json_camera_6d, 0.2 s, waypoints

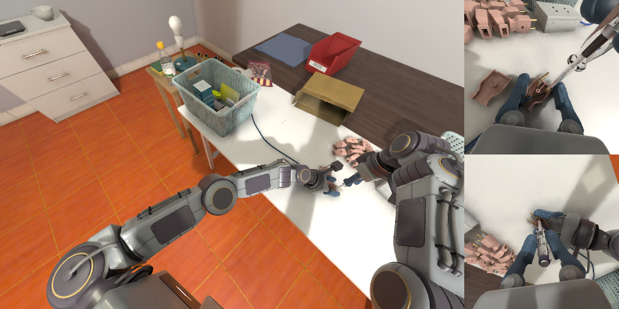R 364 79 466, -6 51 86, -97 18 -17, 12. L 365 116 561, 88 31 36, -10 86 -50, 38. Base. Camera 559, 0 -50 -87
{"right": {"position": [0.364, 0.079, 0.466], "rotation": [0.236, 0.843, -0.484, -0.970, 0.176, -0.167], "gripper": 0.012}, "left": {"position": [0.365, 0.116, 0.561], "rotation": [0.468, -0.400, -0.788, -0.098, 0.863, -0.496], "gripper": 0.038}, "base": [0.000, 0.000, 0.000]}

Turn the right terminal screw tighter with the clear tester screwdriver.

{"right": {"position": [0.362, 0.083, 0.468], "rotation": [0.061, 0.869, -0.491, -0.994, 0.006, -0.113], "gripper": 0.000}, "left": {"position": [0.365, 0.116, 0.561], "rotation": [0.470, -0.404, -0.785, -0.084, 0.865, -0.495], "gripper": 0.030}, "base": [0.000, 0.000, 0.001]}
